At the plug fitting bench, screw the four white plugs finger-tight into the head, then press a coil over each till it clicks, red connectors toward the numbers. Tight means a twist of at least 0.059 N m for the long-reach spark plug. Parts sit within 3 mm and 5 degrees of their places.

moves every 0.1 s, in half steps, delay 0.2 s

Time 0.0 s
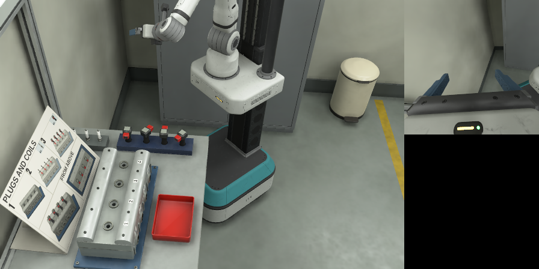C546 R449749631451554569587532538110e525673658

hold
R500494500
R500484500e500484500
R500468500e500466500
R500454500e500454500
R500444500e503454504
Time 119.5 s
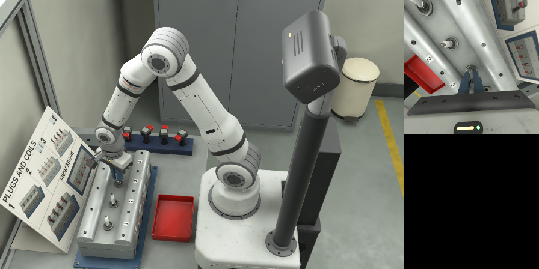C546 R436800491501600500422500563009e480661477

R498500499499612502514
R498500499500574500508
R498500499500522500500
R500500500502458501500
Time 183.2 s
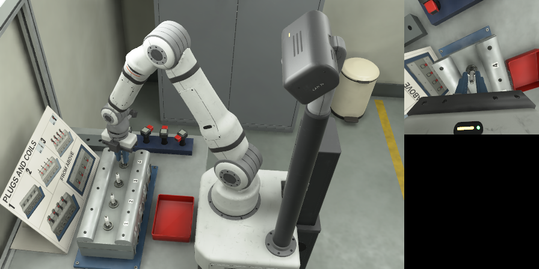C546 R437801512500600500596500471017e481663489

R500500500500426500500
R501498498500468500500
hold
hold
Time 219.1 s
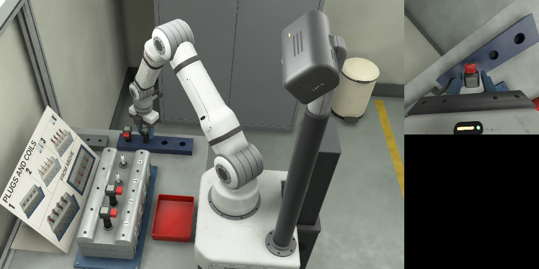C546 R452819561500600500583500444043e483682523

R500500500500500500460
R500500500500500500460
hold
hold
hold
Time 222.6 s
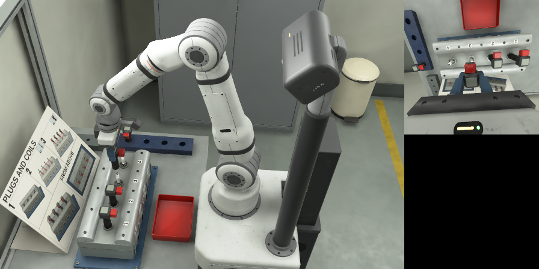C546 R436770490500600500493500400031e503650471

hold
R502518501
R504536502
R502542501
R502536501
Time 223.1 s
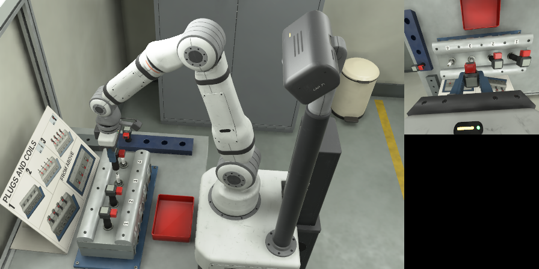C546 R436773490500600500493500400031e502650471

R503534499
R500536500
R500544500
R500550500
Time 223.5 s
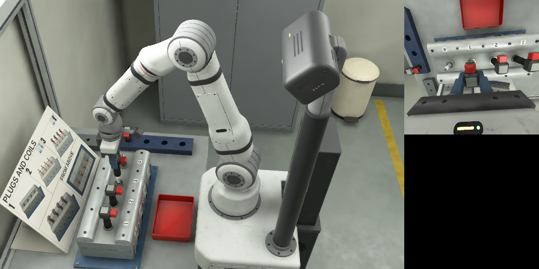C546 R436781491500600500493500400031e497652473

R500548500
R500538500
R500528500
R500520500
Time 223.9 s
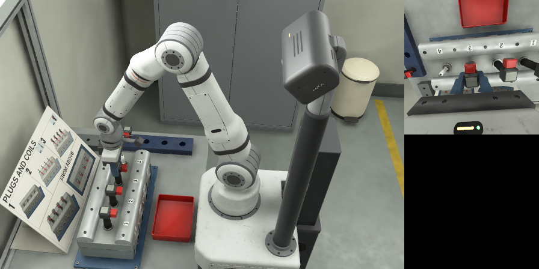C546 R436790491500600500493500400031e489656475

R500512500
R503512499
hold
hold
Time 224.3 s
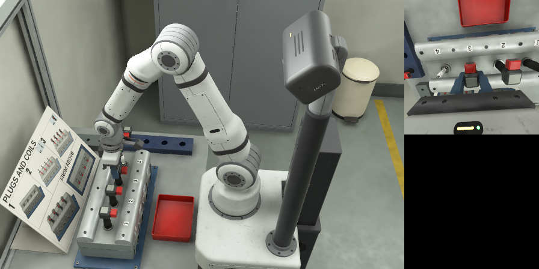C546 R436792491500600500493500400031e486657476

R500508500
R500502500
R500500500
R500498500
R500496500
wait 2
R500502500
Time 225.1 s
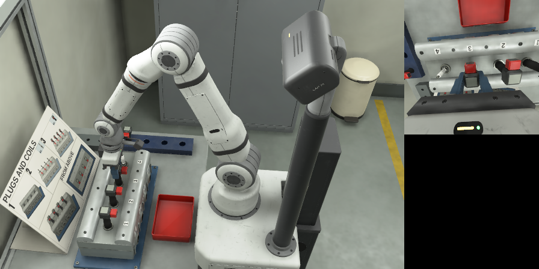C546 R436792491500600500493500400031e487657476

R500508500
R500510500
R500512500
hold
R500514500500500500514
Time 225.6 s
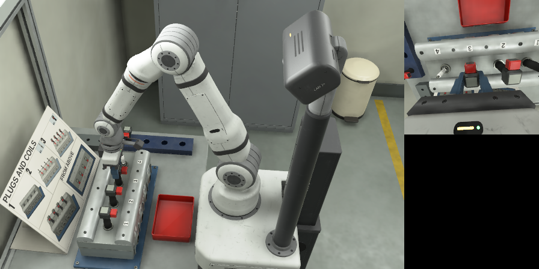C546 R436792491500600500493500400031e486657476

R500514500500500500512
hold
hold
hold
hold
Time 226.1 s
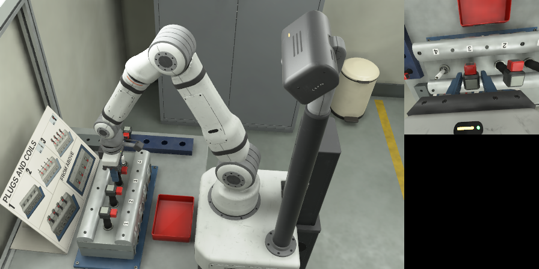C546 R436794491501600500493500400043e485658476

hold
hold
hold
R500478500
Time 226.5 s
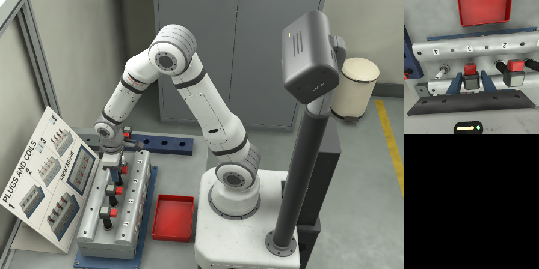C546 R436794491500600500493500400043e485658476

R500454500
R502424501500502500500
R502410510501506503500
R497420550505522513500
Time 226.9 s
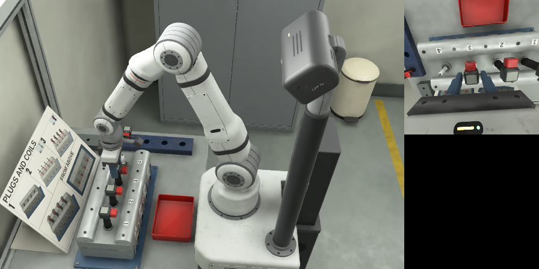C546 R436788491500600500493500400043e489656475

R495444596510540525500
R490472629514558538500
R486494636514568545500
R487516634507576539500
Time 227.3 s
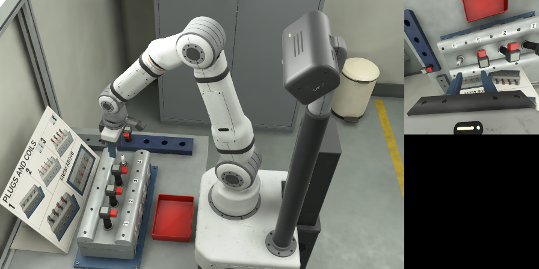C546 R435774503489599505474502404043e502651474

R489536631497582528500
R489556626490584520500
R493570617487582513500
R499578605487578503500
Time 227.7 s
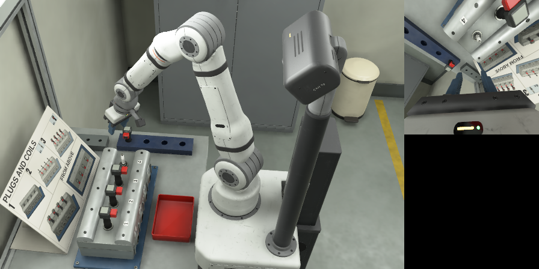C546 R432778530472594519428493431043e501652482

R505580594487572489500
R507582584489564481500
R509582576491556478500
R509574558494544481500
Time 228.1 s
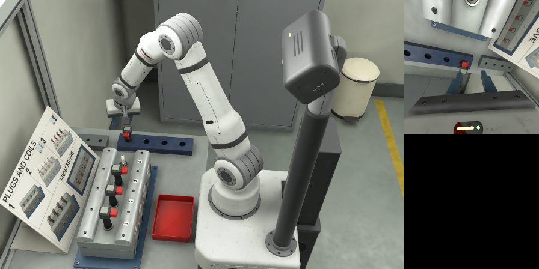C546 R432793550485596522403490477043e488662498

R507560539498528490500
R504536520500514496500
R503516508501506498500
hold
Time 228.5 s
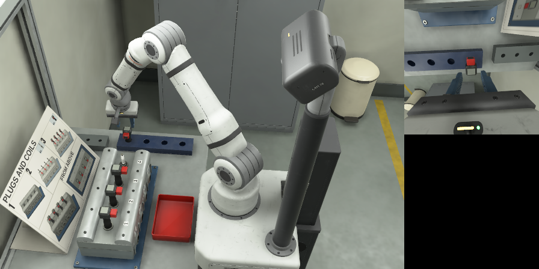C546 R434807561501598520400500504043e477675510

hold
hold
R500514500501504503500
R501528503501508503500
R501542507
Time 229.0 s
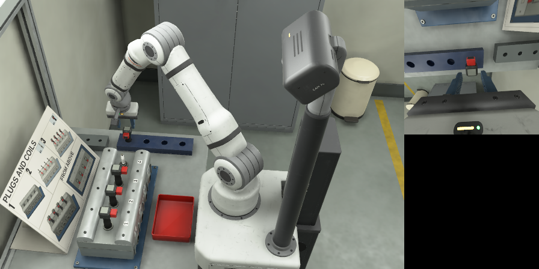C546 R434808561502598521400501505043e476677511

R502546510500504500500
R502542510
R501532507500500500500
R501516503
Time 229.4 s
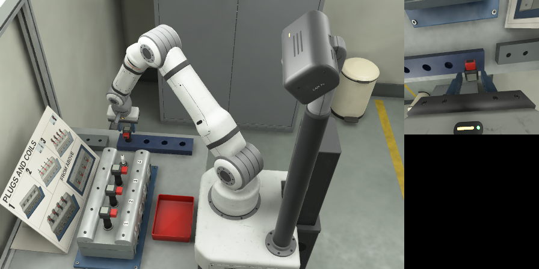C546 R434816563502598521400500510043e473683515

hold
hold
R500500500500500500460
R500500500500500500460
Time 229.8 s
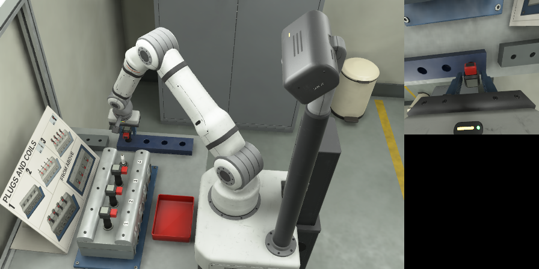C546 R434819563502598521400500509043e472685516

R500500500500500500460
R500498500500500500461
hold
hold
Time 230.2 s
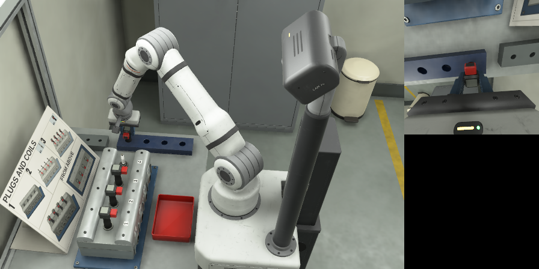C546 R434819563502598521400500509032e472685516

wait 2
R500478500
R500454500
R501434498500498500500
R501426494499492502500
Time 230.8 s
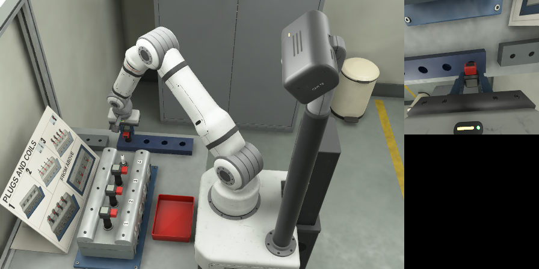C546 R434817564502598521400500509031e472684516

R498418477503474508500
R497412456507454517500
R498412441511438519500
R500416437514432516500
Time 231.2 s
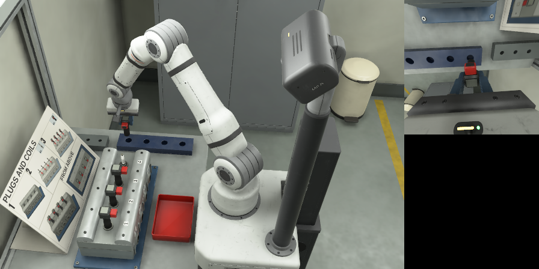C546 R434802561495597522400496497031e479674510

R499416435516424508500
R503410428518414495500
R507406414516404486500
R510418395511400479500
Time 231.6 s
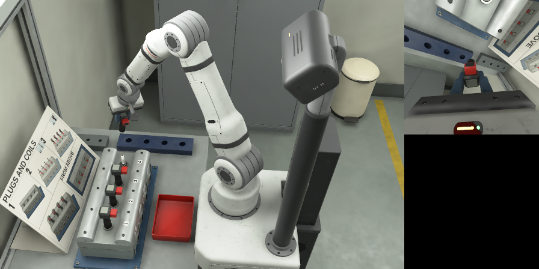C546 R434785548475594524414490449031e492660496

R509438384503404477500
R508464381493416479500
R508484394488434483500
R507504419491454491500
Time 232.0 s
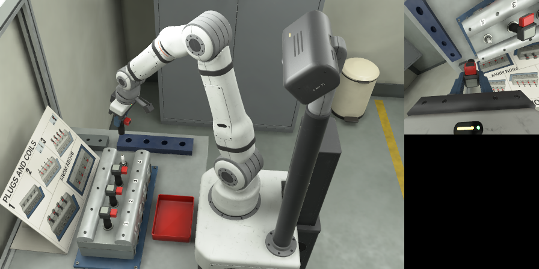C546 R436770527475596513464503407031e505651481

R504512446496472496500
R502510474
hold
R500502500
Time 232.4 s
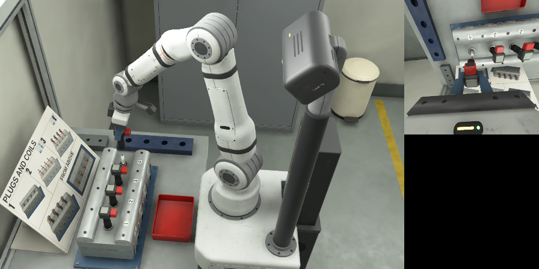C546 R437770512479598502492500400031e508649476

hold
hold
hold
R500516500
